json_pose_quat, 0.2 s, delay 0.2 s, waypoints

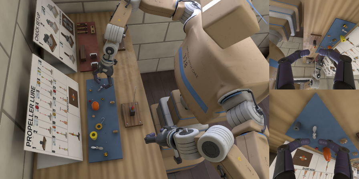R 498 -124 38, 29 24 -93, -64 77 0, 19, tips 0 -18 130, 0 17 131. L 316 239 215, 12 -49 -86, 97 24 0, 22, tips 0 20 130, 0 -19 130. Base. Camera 507 487 944, -17 -52 -84, -98 20 8
{"right": {"position": [0.498, -0.124, 0.038], "rotation": [0.179, -0.335, 0.923, 0.064], "gripper": 0.019, "thumb": [0.000, -0.018, 0.130], "index": [0.000, 0.017, 0.131]}, "left": {"position": [0.316, 0.239, 0.215], "rotation": [0.206, 0.595, 0.760, -0.162], "gripper": 0.022, "thumb": [0.000, 0.020, 0.130], "index": [0.000, -0.019, 0.130]}, "base": [0.000, 0.000, 0.000]}

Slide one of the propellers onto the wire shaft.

{"right": {"position": [0.499, -0.123, 0.026], "index": [0.000, 0.018, 0.131]}, "left": {"position": [0.316, 0.239, 0.214], "thumb": [0.000, 0.020, 0.129], "index": [0.000, -0.018, 0.130]}, "base": [0.000, 0.000, -0.001]}
